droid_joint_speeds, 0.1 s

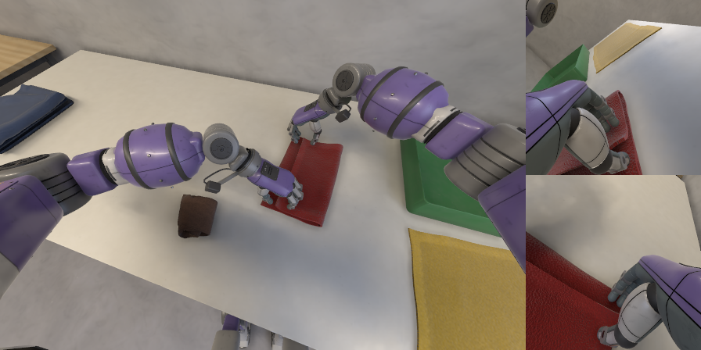R joints 93 28 -74 68 85 -65 -38, 586 -92 31, -5 -17 -98, 31 94 -18, 38, tips 15 21 124, 21 73 125, 4 74 125, -12 73 121. L joints 77 40 -75 112 87 -52 -42, 363 -21 30, -3 -17 -98, 17 97 -18, 38, tips 15 -20 124, 21 -73 125, 4 -73 125, -13 -74 122. Torso joints 417. Base. Head 5 58. Camera 160 6 483, 53 5 -85, 9 -100 0

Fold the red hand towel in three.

[-0.02, 0.03, 0.00, 0.01, 0.00, 0.01, -0.02, 0.70, 0.000, 0.000, 0.000, 0.000, -0.009, 0.000, 0.000, -0.009, 0.000, 0.000, -0.012, 0.000, 0.11, 0.01, -0.18, -0.01, 0.03, 0.13, 0.02, 0.69, 0.000, 0.000, 0.000, 0.000, 0.012, 0.000, 0.000, 0.012, 0.000, 0.000, 0.012, 0.000, 0.003, 0.000, 0.000, 0.00, 0.00, 0.00]
